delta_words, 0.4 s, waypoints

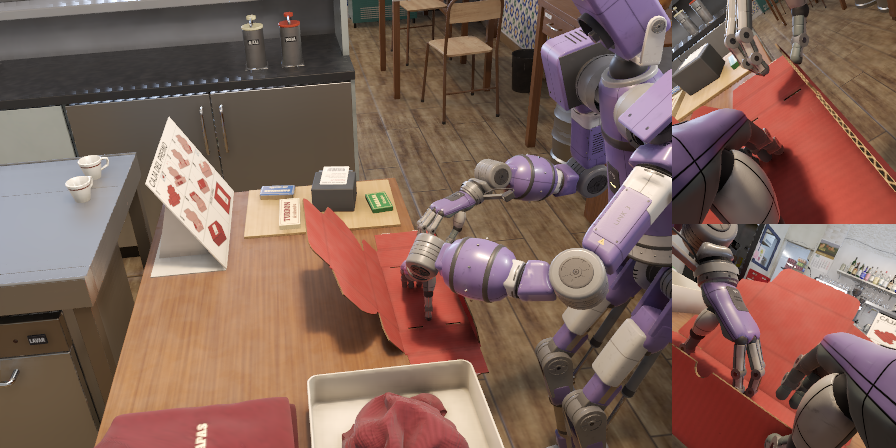R 198 871 1329, -32 89 -34, -85 -43 -32, 34, tips 14 26 123, 21 75 126, 4 75 126, -12 76 122. L 144 928 1194, 2 100 2, 12 2 -99, 96, tips 15 12 123, 21 -105 124, 3 -107 125, -13 -107 122. Base. Camera 1764, -3 52 86, 100 6 0

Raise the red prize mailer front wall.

R right 29 down 25 away 51 tipnear 10 cw 5 tipright 14 open 6t499494501i500500500m501500500r500500500 L right 5 down 10 near 1 tipnear 2 cw 1 tipright 1t500500500i499499499m503504502 B500500500
